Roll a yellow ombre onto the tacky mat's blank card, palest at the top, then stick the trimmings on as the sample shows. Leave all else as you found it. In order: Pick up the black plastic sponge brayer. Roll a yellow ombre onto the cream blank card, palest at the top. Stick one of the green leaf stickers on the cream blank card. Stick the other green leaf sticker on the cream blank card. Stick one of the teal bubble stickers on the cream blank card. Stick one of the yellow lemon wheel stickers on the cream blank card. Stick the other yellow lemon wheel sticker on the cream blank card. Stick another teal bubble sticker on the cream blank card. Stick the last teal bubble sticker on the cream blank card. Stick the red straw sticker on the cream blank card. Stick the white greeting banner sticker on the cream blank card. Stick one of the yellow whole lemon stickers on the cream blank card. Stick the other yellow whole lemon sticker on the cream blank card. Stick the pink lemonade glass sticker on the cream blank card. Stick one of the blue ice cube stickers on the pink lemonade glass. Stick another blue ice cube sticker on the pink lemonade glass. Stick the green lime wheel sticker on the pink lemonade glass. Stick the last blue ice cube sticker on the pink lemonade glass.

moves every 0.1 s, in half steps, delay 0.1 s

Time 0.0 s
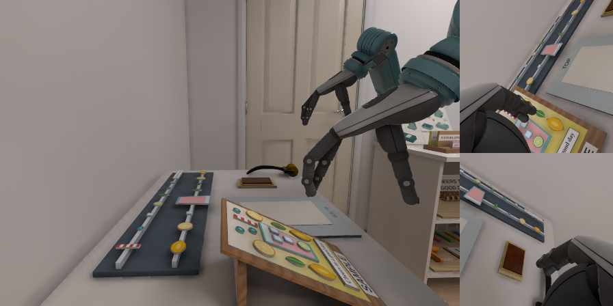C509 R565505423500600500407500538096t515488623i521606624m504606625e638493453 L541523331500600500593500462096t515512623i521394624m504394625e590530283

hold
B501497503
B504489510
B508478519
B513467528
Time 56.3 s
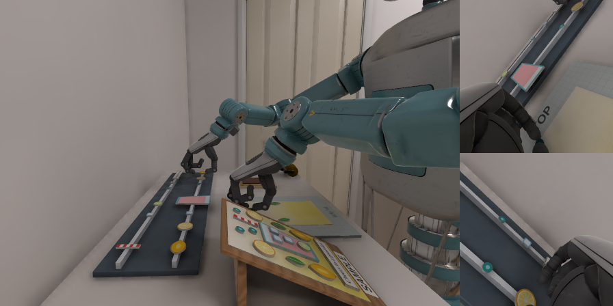C509 R474547439500600500400500497017t517524607i517570607m506543574e551501491 L508550375500600500596500474001t518466607i519444608m506456563e560499300

R503524500 L497522500
R503524500 L497522500
R500514500t500503500i500498500 L499514502t500495497i500504499
Rt500505500i500495501 Lt500498499i500501500
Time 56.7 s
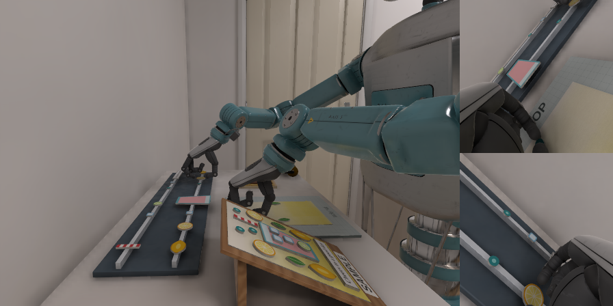C509 R474551439500600500400500497017t517525607i517569607m506543574e552503491 L507554375500600500596500473001t518466607i519444608m506455563e560501301

Ri500495500 L500502500t500501500i500499500
Ri501495500 L500498500t500502500i500499499
Rt500499499i500499499 L498492499t500503500i500498499
Rt500501498i500497498m500500498 L492490501501500506500t500501500i500498500
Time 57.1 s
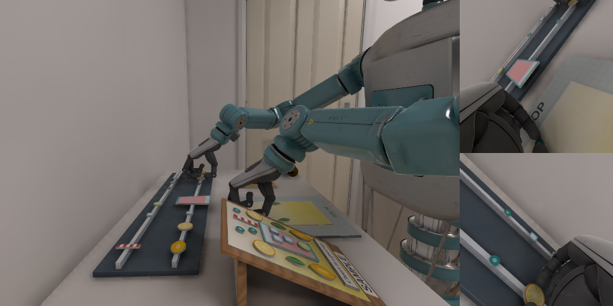C509 R474551439500600500400500497012t517527607i517566608m506543574e552503491 L507554375500600500596500473004t517468606i519443607m506455563e560501301

Rm500500497 L485496504502500511500t500499500i499497500m500501505
R500496500t501503499i501496499m500500497 L489504504503500510500m500500506
R502490497t501504499i501495499m500500497 L495510504m500500506
R511480486500496500500i501494498m500500497 Lm500500506
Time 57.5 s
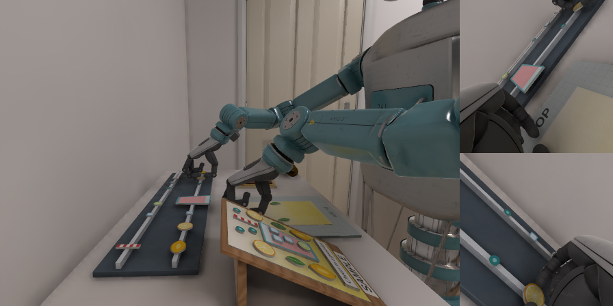C509 R474550439500600500400500497012t518527606i518565608m506543571e552502491 L505554376494600502596506473004t517467606i518440607m506456568e561502301

R523476472500490500500t500502499i501496499m500500497 L500504500m500501504
R542478451500488500500i500497499m500500497 L498494499498500493500m500500502
R559484432500488500500 L497482498497498488500t501504501i500497500m500500502
R569492422500488500500m500501499e498510483 L488472493497494490500t500509501i499491500
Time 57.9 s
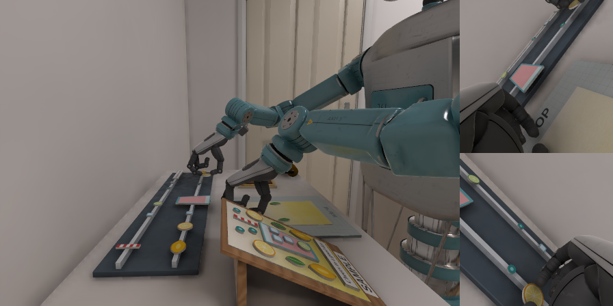C509 R482546429500600500401500489012t518527607i517565608m506544567e552503490 L505552376498600500597502474005t517468606i518439607m506457573e559500302

R570496420500488500500 L476468485498488496500t500509501
R569500422501488498500t499502499i501496498 L456470472500484500500e487476498
R570500420501486498500 L439476459500482500500t499502499
R570500420498486499500 L427484450500482500500
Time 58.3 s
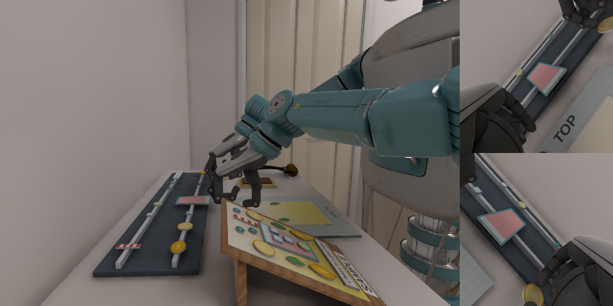C509 R497545413500600500402500480013t517527607i518565608m506544567e551506484 L496546370500600500599500484017t517476607i517431608m506457574e557496302

R569502422498488499500 L425494451500482500500
R565510427500488500500 L428504453500482500500
R559518432500488500500e501516458 L433508457499482502500
R544522448500490500500 L448508466499484502500
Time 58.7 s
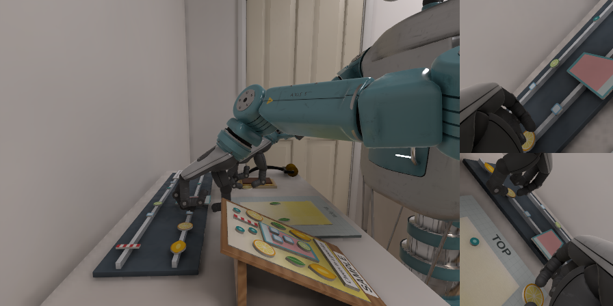C509 R510547397500600500404500472013t517527607i518565608m506544567e551511475 L481546360501600500600499497017t517476606i517431608m506457574e554494304

R530522467500490500500 L465504476500486503500
R515516484 L482504487
L494502495
L498500499500500500500
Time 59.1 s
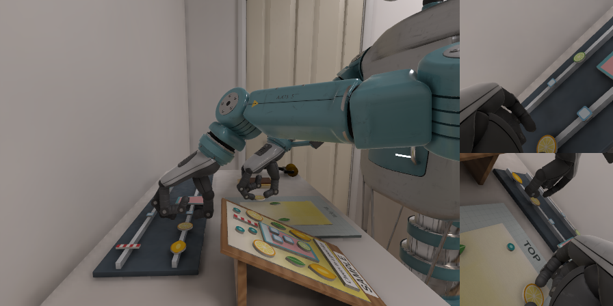C509 R514550392500600500405500467013t517527607i518565608m506544567e552512472 L477547357500600500600500503017t517476606i517431608m506457574e554494306

R500500500 L500500500
hold
R500506500
R500518500
R500522500 L500506500
R500516500 L500518500
